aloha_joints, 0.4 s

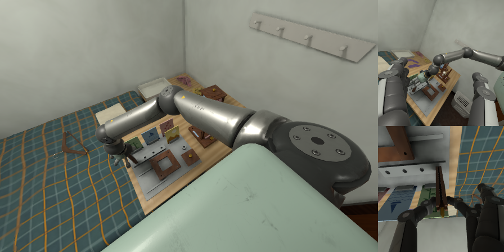R joints 78 -3 -110 69 -61 -24 71, 580 75 177, 35 1 -94, -1 100 1, 12, tips 0 -15 143, 23 79 144, 0 15 145, -23 79 144. L joints -9 134 -65 131 77 42 -158, 374 318 578, 51 -85 -9, -78 -51 38, 126, tips 0 76 145, 23 -74 147, 0 -74 147, -23 -74 147. Torso joints 930. Base. Head -35 53. Camera 116 -39 869, 49 -35 -80, -57 -82 0
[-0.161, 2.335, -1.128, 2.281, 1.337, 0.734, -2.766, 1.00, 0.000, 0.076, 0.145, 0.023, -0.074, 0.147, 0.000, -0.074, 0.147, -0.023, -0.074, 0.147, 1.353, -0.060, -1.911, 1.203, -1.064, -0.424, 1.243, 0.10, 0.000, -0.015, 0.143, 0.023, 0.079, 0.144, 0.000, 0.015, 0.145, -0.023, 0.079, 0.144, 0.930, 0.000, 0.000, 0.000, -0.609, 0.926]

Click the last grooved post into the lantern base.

[-0.161, 2.337, -1.128, 2.284, 1.336, 0.733, -2.768, 1.00, 0.000, 0.076, 0.145, 0.023, -0.074, 0.147, 0.000, -0.074, 0.147, -0.023, -0.074, 0.147, 1.400, 0.007, -1.872, 1.325, -1.128, -0.435, 1.292, 0.00, 0.000, 0.019, 0.121, 0.023, 0.078, 0.145, 0.000, -0.034, 0.106, -0.023, 0.078, 0.144, 0.930, 0.000, 0.000, 0.000, -0.607, 0.925]
